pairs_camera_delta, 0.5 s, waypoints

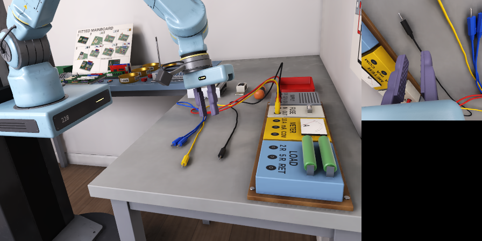R 53 -21 626, 20 97 9, -76 10 64, 19. Base. Camera 296, -12 -93 -35

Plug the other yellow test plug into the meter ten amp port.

position x=-54 y=+28 z=-21 rotation rx=-19.9 ry=-18.1 rz=+13.2 grip=-1
